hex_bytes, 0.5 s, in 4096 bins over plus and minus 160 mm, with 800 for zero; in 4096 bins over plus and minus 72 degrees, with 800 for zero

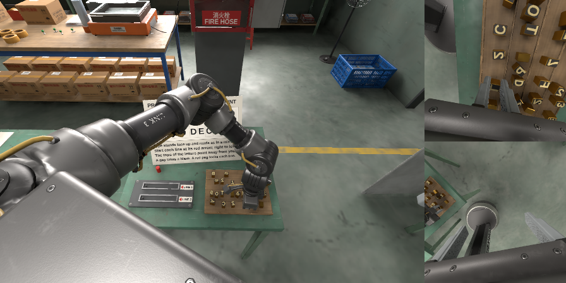R 463 348 119, 0 100 0, 88 0 -47, 110. L 133 713 289, 0 100 0, 13 0 99, 19. Base. Head 28 50. Camera 743, 0 77 64, 100 0 0

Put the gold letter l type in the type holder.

8008008008008008000009268266778008027F8E84800800800800800
